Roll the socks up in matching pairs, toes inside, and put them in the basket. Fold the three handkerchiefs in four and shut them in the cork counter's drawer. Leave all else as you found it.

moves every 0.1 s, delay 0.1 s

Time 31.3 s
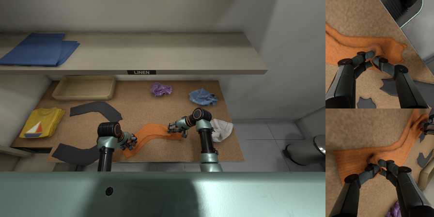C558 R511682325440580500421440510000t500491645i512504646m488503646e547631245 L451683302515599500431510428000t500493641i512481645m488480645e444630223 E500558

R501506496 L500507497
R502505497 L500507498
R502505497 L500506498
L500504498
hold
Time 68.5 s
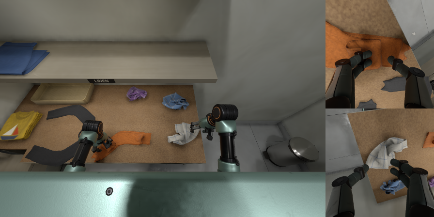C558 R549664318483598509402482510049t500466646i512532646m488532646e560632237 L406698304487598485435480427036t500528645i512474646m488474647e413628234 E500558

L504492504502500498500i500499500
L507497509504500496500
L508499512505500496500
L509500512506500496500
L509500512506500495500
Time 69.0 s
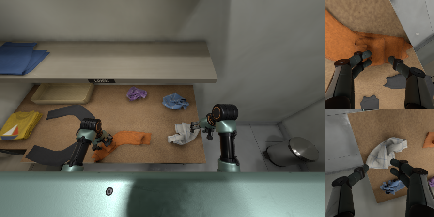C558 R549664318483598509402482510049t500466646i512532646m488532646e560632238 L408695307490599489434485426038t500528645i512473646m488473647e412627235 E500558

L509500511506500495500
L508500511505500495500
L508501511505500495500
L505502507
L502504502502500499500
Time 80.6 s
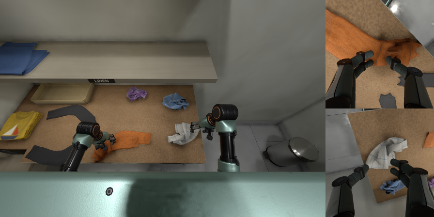C558 R549664318483598509402482510049t500466646i512532646m488532646e559632238 L418692308500600500415500447027t500523645i512478647m488478646e413627229 E500558

L532502509500517500500
L532502509500517500500
L532503509500517500500
L532503508500517500500
L533503508501518500500
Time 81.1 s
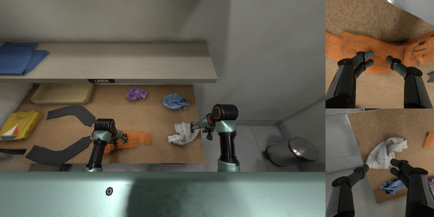C558 R549664318483598509402482510049t500466646i512532646m488532646e560632238 L433693312500600499404500473028t500523646i512478647m488478647e430631233 E500558

L531503508501517500500
L524504505500511500500
L514504501500504500500
L509505499
L508506499
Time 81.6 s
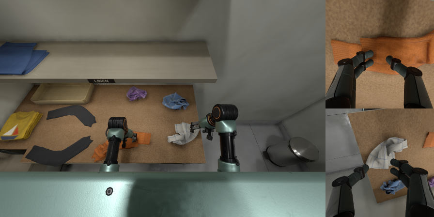C558 R549664318483598509402482510049t500466646i512532646m488532646e559632237 L446696315500600500400500492028t500523646i512478647m488478647e446632236 E500558

L509506499
L509506499
L508506499
L508506499
L506505499
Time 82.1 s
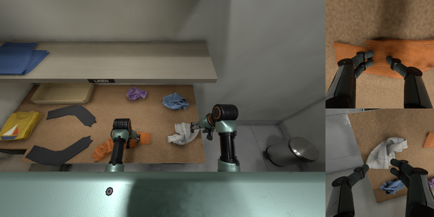C558 R549664318483598509402482510049t500466646i512532646m488532646e559632238 L450700315500600500400500492028t500523646i512478647m488478647e450631236 E500558

L502503499
L500502499
L499503499
hold
hold
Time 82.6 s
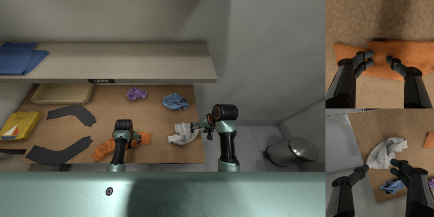C558 R549664318483598509402482510049t500466646i512532646m488532646e559632238 L451701315500600500400500492027t500523646i512478647m488479647e450631236 E500558

Lm500499500
hold
Lt500496500i500505500m500504500
L500500499500500498500t500494500i500506500m500505500
L500500499500500497500i500506500m500505500
L499500499t500494500i500507500m500506500
L499500499500500499500t500494500i500507500m500506500
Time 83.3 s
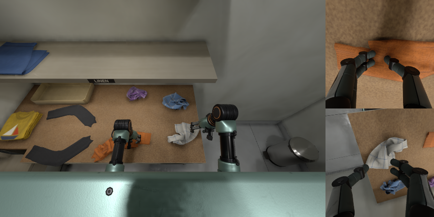C558 R549664318483598509402482510049t500466646i512532646m488532646e559632238 L451701315503600500400503492018t500518646i512483647m488482647e449631236 E500558

Lt500494500i500507500m500506500
Lt500494499i500507499m500506499
Lt500494499i500507499m500506499
Lt500494500i500507500m500505500
Lt500495500i500506500m500505500
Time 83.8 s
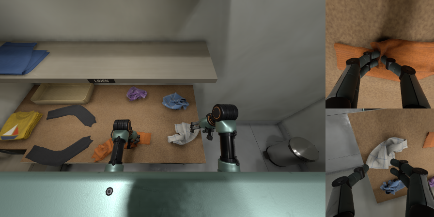C558 R549664318483598509402482510049t500466646i512532646m488532646e559632238 L451701315503600500400503492001t500510645i512493647m488490646e449631236 E500558

Lt500495500i500506499m500505500
Lt500493499i500506499m500506500
Lt500498499m500506500
Li500504498m500507499
Lt500488494i500511495m500508496
Lt500478489i500517491m500514492
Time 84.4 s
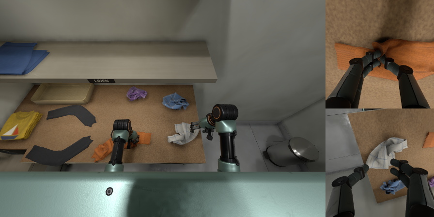C558 R549664318483598509402482510049t500466646i512532646m488532646e559632238 L451701315503600500400503492000t500509647i512496648m488495648e449631236 E500558

L499497499501500498500t500471483i500523487m500520488
L499494499501500496500
L499492499500500495500
L499491499500500495500
L499491500501500495500
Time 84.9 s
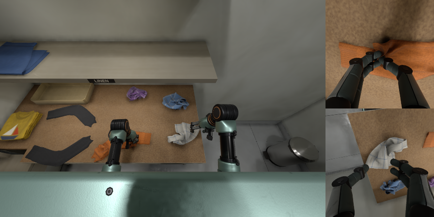C558 R549664318483598509402482510049t500466646i512532646m488532646e559632238 L451699315509600500401509492000t500506646i512496648m488497646e446632236 E500558

L500491500501500495500
L502494502500500495500
L505497505500499495500
L507499507501499495500
L507499507501499494500
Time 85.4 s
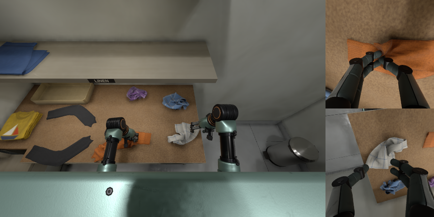C558 R549664318483598509402482510049t500466646i512532646m488532646e560632238 L452696317517598501402517491000t500506646i512496648m488497646e442632236 E500558

L507499506501499494500
L507499506501499494500
L507499506501499495500
L507499507501499495500
L508499507501499495500
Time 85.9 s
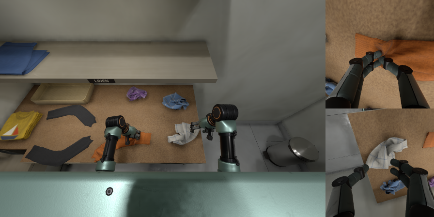C558 R549664318483598509402482510049t500466646i512532646m488532646e560632238 L456696320527596503404527490000t500506646i512496648m488497646e440632239 E500558

L507499507501499494500
L507499506500499494500m500518490
L507499506500499495500
L507499507501499495500
L508499507501499494500
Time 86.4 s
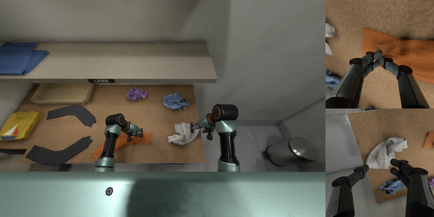C558 R549664318483598509402482510049t500466646i512532646m488532646e560632237 L461696324536593504408536489000t500506646i512496647m488497646e439632242 E500558

L507499506501500494500
L507499506501500495500
L504499504501499497500
hold
hold
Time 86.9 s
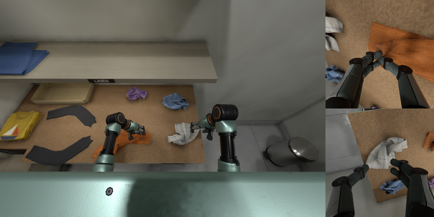C558 R549664318483598509402482510049t500466646i512532646m488532646e560632237 L464696327543590506411544488000t500506646i512496647m488497646e438632245 E500558

hold
hold
L500499499
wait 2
L502499497500502499500
L505500494500504497500
L507501492500506496500
L508501492500506496500
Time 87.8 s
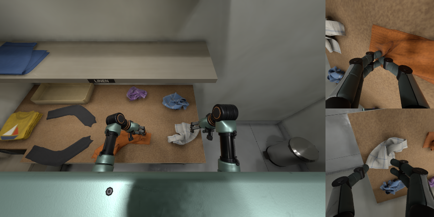C558 R549664318483598509402482510049t500466646i512532646m488532646e559632237 L465696326546589504412546491000t500506646i512496647m488497646e438632245 E500558

L508500492500506497500i500522488
L508500492500506497500
L508500491501506496500
L508501491501506496500
L505501492500505497500
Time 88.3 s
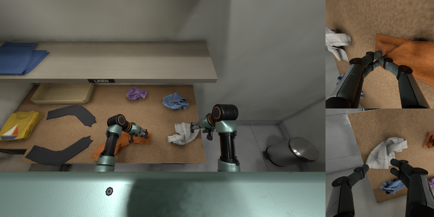C558 R549664318483598509402482510049t500466646i512532646m488532646e559632237 L470697322552585499415552502000t500506646i512497647m488497646e439632244 E500558

L502502494500504499500
L499502496500504500500
L499502496500503500500
L498502496500503500500
L499503495500503500500
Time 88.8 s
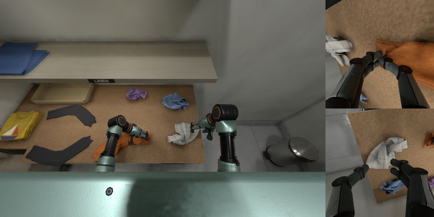C558 R549664318483598509402482510049t500466646i512532646m488532646e559632237 L470698319553585496415553507000t500506646i512497647m488497646e439632244 E500558

L499502496500502500500
hold
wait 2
L501499499i500521488
L501498499t500484490i500512493m500509494
L502497499t500503498i500494498m500493499
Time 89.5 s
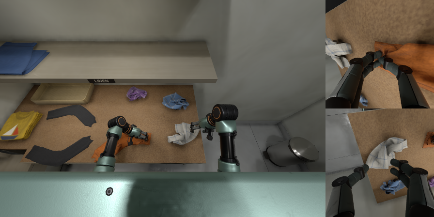C558 R549664318483598509402482510049t500466646i512532646m488532646e559632237 L470699318553585494416553509000t500506646i512497647m488497646e439632244 E500558

Lt500517500i500483499m500482500
L502498499t500520501i500480500m500480501
L502498499i500483501
L502497499t500506500i500492500m500493500
Li500498500m500498500
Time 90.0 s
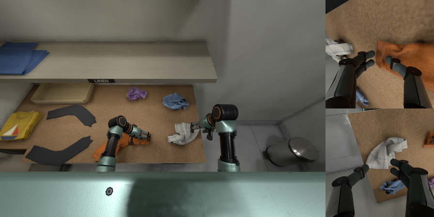C558 R549664318483598509402482510049t500466646i512532646m488532646e559632237 L471698318553585494416553509027t500523646i512479646m488478646e439632244 E500558

L501498499
L501497499
L499492500
L497487500m500501500
L496484500
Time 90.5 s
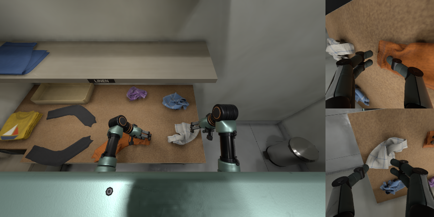C558 R549664318483598509402482510049t500466646i512532646m488532646e559632237 L471696319553585494416553509030t500524645i512477646m488476646e439632243 E500558

L495484500
L495484500
L496485500
L498489499
hold
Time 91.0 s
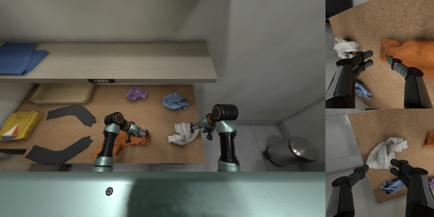C558 R549664318483598509402482510049t500466646i512532646m488532646e560632237 L469689319553585494416553509030t500524645i512477646m488477646e438632243 E500558

L500499499
hold
hold
hold
L485499496499494503500
L470498493498488506500
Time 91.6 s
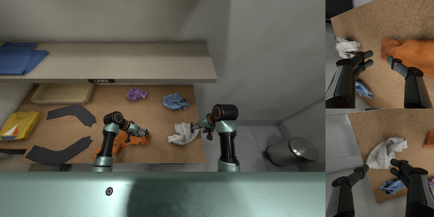C558 R549664318483598509402482510049t500466646i512532646m488532646e559632237 L466688318551586495415552506030t500524645i512477646m488477646e436632242 E500558

L463498491498485507500
L464498491498485507500
L464498491498484507500
L465498492498484508500
L465498493498485508500
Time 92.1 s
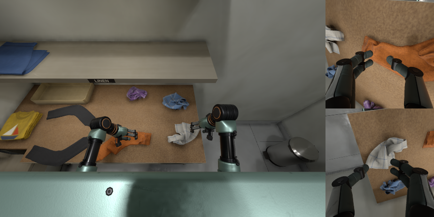C558 R549664318483598509402482510049t500466646i512532646m488532646e560632238 L448687315540592505411540480030t500524645i512477646m488477646e421630233 E500558

L464499492498485508500
L464499491498484507500
L465498492498484507500
L465498492498485507500
L466498492498485508500
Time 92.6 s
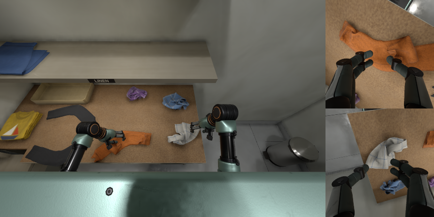C558 R549664318483598509402482510049t500466646i512532646m488532646e560632238 L428687311525596510415527454030t500524645i512477646m488477646e406624227 E500558

L465498492498484508500
L467498493498485507500
L479499495499491504500
L492499497
L500499499500500501500
